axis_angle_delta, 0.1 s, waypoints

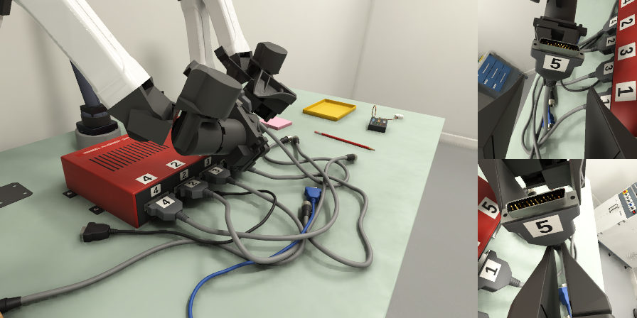R 370 90 133, 13 95 -28, 58 15 80, 9. L 333 122 145, 51 -84 -19, -56 -16 -81, 69. Camera 665 -405 334, -49 75 -44, 83 56 5

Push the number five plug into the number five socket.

right position: 0.0 0.0 -0.1; rotation: -0.17 0.79 0.59 0.2; gripper: 0.0
left position: 0.8 -2.3 0.4; rotation: -0.28 -0.94 -0.18 0.9
